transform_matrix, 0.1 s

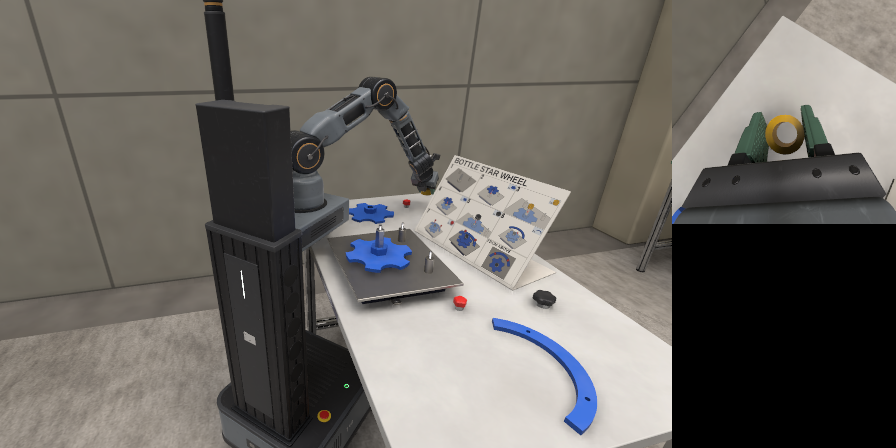R 627 -217 78, 68 4 -73, 4 -100 -1, 41. Base. Camera -823 -687 607, 76 48 -42, 54 -84 0
matrix: 0.733 0.044 0.679 0.627 0.024 -0.999 0.039 -0.217 0.680 -0.012 -0.733 0.078; gripper: 0.041
base: 0.000 0.000 0.000

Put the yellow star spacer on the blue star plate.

matrix: 0.760 -0.201 0.618 0.588 -0.192 -0.978 -0.082 -0.211 0.621 -0.056 -0.782 0.121; gripper: 0.031
